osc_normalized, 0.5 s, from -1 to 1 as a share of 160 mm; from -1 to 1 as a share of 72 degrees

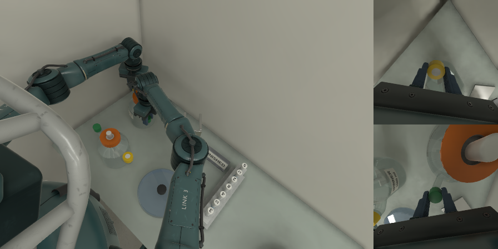R 522 100 123, 0 0 -100, 100 -1 0, 27. L 636 233 125, 1 0 -100, 32 -95 0, 35. Base. Camera 115 -179 846, 53 15 -83, 44 -89 12

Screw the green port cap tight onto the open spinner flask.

[0.001, 0.000, -0.002, -0.006, 0.003, -0.003, 0.10, 0.001, 0.004, 0.000, 0.000, -0.001, -0.004, -0.04, 0.000, 0.000, 0.000]
